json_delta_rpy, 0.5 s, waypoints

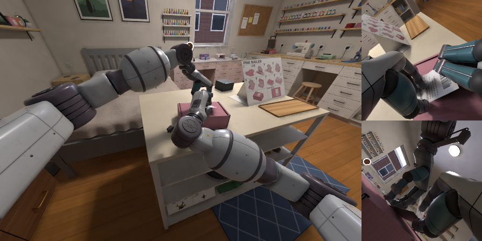R 812 -90 920, 70 -54 -46, 55 0 83, 10, tips 26 36 154, 24 78 155, 9 54 92. L 891 -57 898, -1 3 -100, -39 92 3, 25, tips 21 -35 153, 30 -79 154, 6 -81 154. Base. Head 4 34. Camera 285 6 1181, 83 6 -56, 7 -100 0

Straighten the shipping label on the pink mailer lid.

{"right": {"position": {"x": 1.7, "y": 1.0, "z": -0.7}, "rotation": {"roll": 0.0, "pitch": 0.1, "yaw": 0.0}, "thumb": {"thumb_x": -4.5, "thumb_y": 1.2, "thumb_z": -0.6}, "index": {"index_x": -0.2, "index_y": -0.7, "index_z": 0.0}, "middle": {"middle_x": 0.0, "middle_y": 0.1, "middle_z": 0.0}}, "left": {"position": {"x": 1.0, "y": 0.1, "z": -1.0}, "grip": 0.24, "thumb": {"thumb_x": 0.2, "thumb_y": -0.1, "thumb_z": 0.0}, "index": {"index_x": 0.0, "index_y": -5.1, "index_z": 0.7}, "middle": {"middle_x": -0.1, "middle_y": -2.1, "middle_z": 1.1}}, "base": {"forward": 0.1, "left": 0.0, "turn_left": 0.0}, "head": {"pan": -0.1, "tilt": 0.0}}
